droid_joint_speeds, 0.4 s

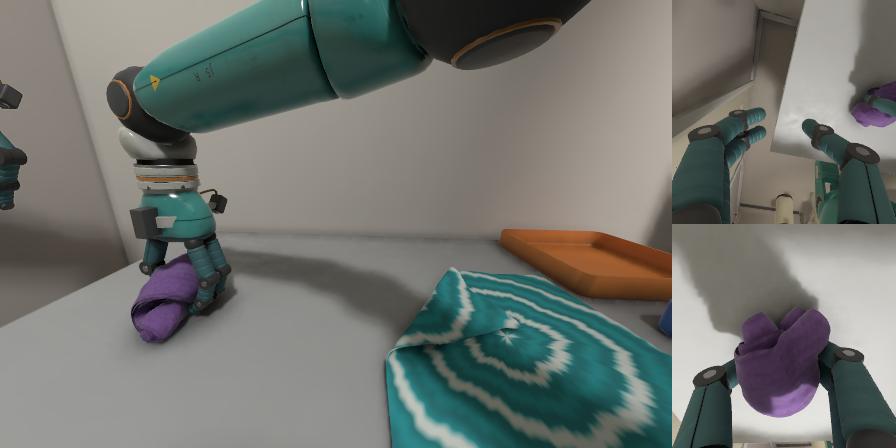R joints 112 -7 -81 46 -89 79 -10, 437 234 19, -1 4 -100, -8 -100 -4, 21, tips 0 -24 145, 12 15 146, -12 14 146. L joints 92 109 -71 111 -75 84 -55, 402 447 161, -1 0 -100, 19 -98 -1, 40, tips 0 29 146, 12 -28 146, -12 -28 147. Torso joints 426. Base. Head 6 17. Camera 195 9 204, 95 10 -29, 10 -99 0

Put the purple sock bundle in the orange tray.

[0.02, 0.04, 0.01, 0.06, 0.01, 0.02, 0.03, 0.96, 0.000, 0.000, 0.000, 0.000, 0.000, 0.000, 0.000, 0.000, 0.000, 0.00, 0.00, 0.00, 0.00, 0.00, 0.00, 0.00, 0.68, 0.000, 0.000, 0.000, 0.000, 0.000, 0.000, 0.000, 0.000, 0.000, 0.000, 0.000, 0.000, 0.000, 0.00, 0.00]
